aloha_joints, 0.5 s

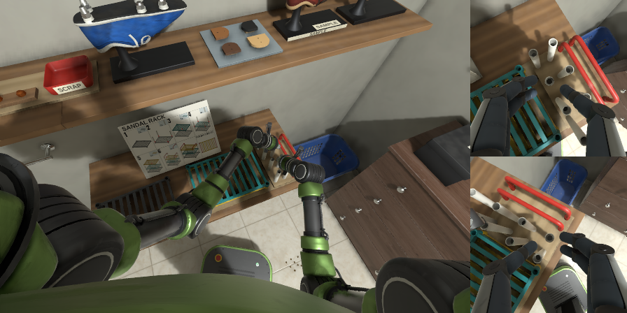R joints -5 -8 107 26 -58 104, 534 -171 180, 43 -20 -88, -42 -91 0, 35, tips 0 -27 146, 12 25 147, -12 25 147. L joints -24 17 77 34 -60 91, 628 -61 179, 47 -4 -88, -9 -100 0, 35, tips 0 27 145, 12 -26 147, -12 -26 147. Torso joints 816. Base. Camera 98 9 984, 49 7 -87, 15 -99 0
[-0.424, 0.301, 1.340, 0.599, -1.043, 1.581, 0.28, 0.000, 0.027, 0.145, 0.012, -0.026, 0.147, -0.012, -0.026, 0.147, -0.093, -0.143, 1.869, 0.458, -1.018, 1.815, 0.27, 0.000, -0.027, 0.146, 0.012, 0.025, 0.147, -0.012, 0.025, 0.147, 0.816, 0.000, 0.000, 0.000]

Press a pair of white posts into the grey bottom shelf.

[-0.420, 0.356, 1.150, 0.653, -0.936, 1.482, 0.28, 0.000, 0.027, 0.146, 0.012, -0.025, 0.147, -0.012, -0.025, 0.147, -0.070, -0.111, 1.730, 0.507, -0.937, 1.733, 0.28, 0.000, -0.027, 0.146, 0.012, 0.025, 0.147, -0.012, 0.025, 0.147, 0.816, 0.000, 0.000, 0.000]
